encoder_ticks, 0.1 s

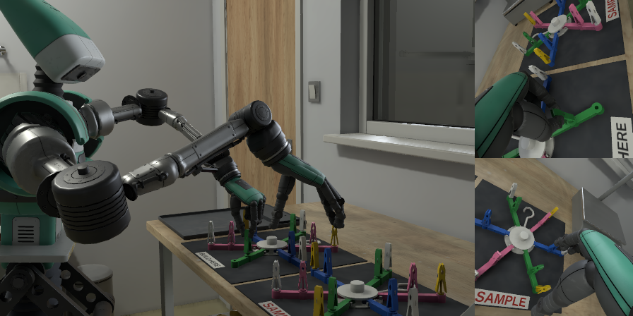R joints 61 65 -45 111 -120 79 -142, 523 -285 187, 0 0 -100, 100 0 0, 96, tips 15 -12 123, 21 106 124, 4 106 125, -13 107 122, -28 104 102. L joints 108 46 -119 114 68 -35 36, 473 63 78, 3 -1 -100, -72 69 -3, 0, tips 15 -36 123, 16 -56 125, 6 -45 62, -10 -43 56, -22 -42 51. Torso joints 301. Base. Camera 248 -1278 441, 15 98 -13, 99 -15 -2
2742,2788,1538,3314,678,2948,433,96,15,-12,123,21,106,124,4,106,125,-13,107,122,-28,104,102,3282,2576,696,3348,2824,1647,2458,0,15,-36,123,16,-56,125,6,-45,62,-10,-43,56,-22,-42,51,301,0,0,2048

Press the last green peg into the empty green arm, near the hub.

2743,2785,1537,3311,677,2949,432,96,15,-12,123,21,106,124,4,106,125,-13,107,122,-28,104,102,3263,2572,695,3346,2782,1644,2501,1,19,-63,111,22,-27,110,6,-45,62,-10,-44,56,-21,-42,51,301,0,0,2048
